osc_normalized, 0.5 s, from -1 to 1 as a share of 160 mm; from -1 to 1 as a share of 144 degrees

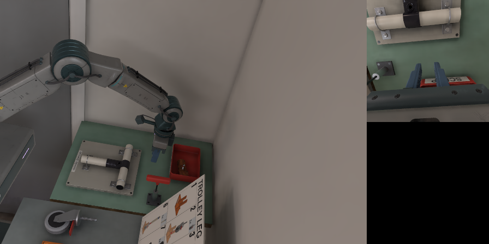R 611 209 80, -9 -2 -100, -4 100 -2, 26. Base. Camera 622 -705 1041, 5 76 -65, 98 10 19

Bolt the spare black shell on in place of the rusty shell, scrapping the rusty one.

[0.605, 0.130, -0.025, 0.008, -0.025, -0.001, 0.53, 0.000, 0.000, 0.000]
